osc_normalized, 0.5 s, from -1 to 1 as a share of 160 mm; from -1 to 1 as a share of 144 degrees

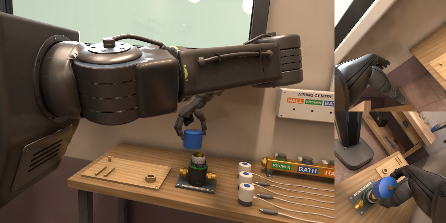R 499 -312 163, 3 -23 -97, -14 96 -23, 54, tips 12 6 104, 20 72 105, 5 72 105, -9 35 47, -18 35 43. L 544 163 259, 0 0 -100, -100 0 0, 81, tips 13 10 103, 18 -89 104, 3 -90 105, -11 -90 102, -24 -88 86. Base. Camera -262 -338 387, 97 14 -20, 15 -99 5

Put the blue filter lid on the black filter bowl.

[0.002, -0.047, -0.239, 0.002, 0.001, 0.016, 0.04, 0.000, 0.000, 0.000, 0.000, 0.000, 0.000, 0.000, 0.000, 0.000, 0.000, 0.000, 0.000, 0.000, 0.000, 0.000, 0.000, -0.002, 0.000, 0.000, 0.000, 0.000, -1.00, 0.000, 0.000, 0.000, 0.000, 0.000, 0.000, 0.000, 0.000, 0.000, 0.000, 0.000, 0.000, 0.000, 0.000, 0.000, 0.000, 0.000, 0.000]
